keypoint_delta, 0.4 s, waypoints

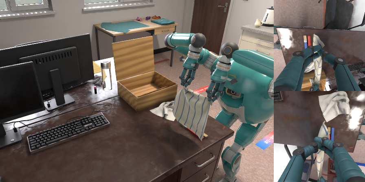R 259 532 983, -20 97 -13, 80 24 55, 0, tips 0 1 142, 12 -5 142, -12 2 145. L 356 529 836, -21 97 -14, -81 -25 -54, 0, tips 0 4 145, 12 -4 146, -12 -5 147. Base. Camera 810, 0 51 86, 100 -1 0

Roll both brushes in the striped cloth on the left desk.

R500510500505502502505501502t500521485i500489494m500480488 L501510500504501503504500503t500471481i500522488m500523486
